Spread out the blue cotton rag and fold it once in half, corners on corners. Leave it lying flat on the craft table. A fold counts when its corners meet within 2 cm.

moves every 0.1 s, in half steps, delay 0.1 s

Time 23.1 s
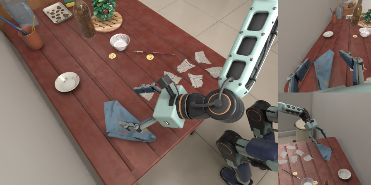C558 R485631317427557538545498589099e579553351

R441538513504550499460e435576402
R447536514504548499460e445580399
R449536511504546501460e456584393
R457530508504536501460e470578403
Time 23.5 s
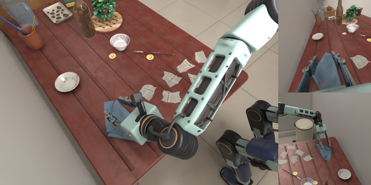C558 R474639320445557561572495570048e570566335

R471522506502526502473
R477518505502522502500
R474520504502520500500
R478524503502518500500
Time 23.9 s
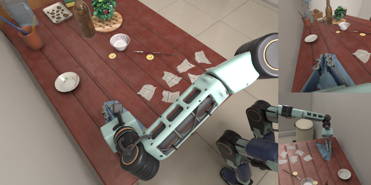C558 R467645321461555574586493551004e565581316

R486536502
R492546499
R494540501500500502500
R496524499
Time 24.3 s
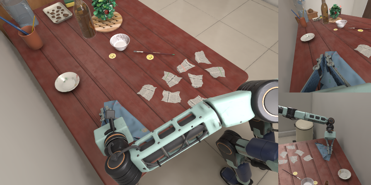C558 R464654322468555577590492543004e568598297

R498512498
hold
hold
hold
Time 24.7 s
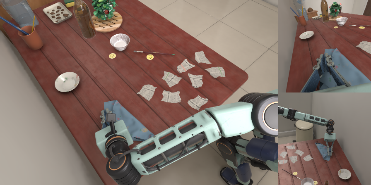C558 R464656322468555577590493543004e568600295

R503496504
R507496505
R505502505500500502500
R502508500500500502519
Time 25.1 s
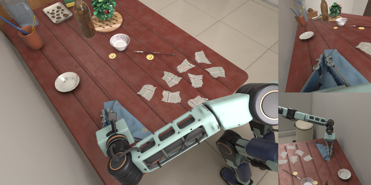C558 R465656323467555577590493543004e567596299

R506506499498500502500
R512502502497500505537
R515502504497500505500
R515504504496500503534
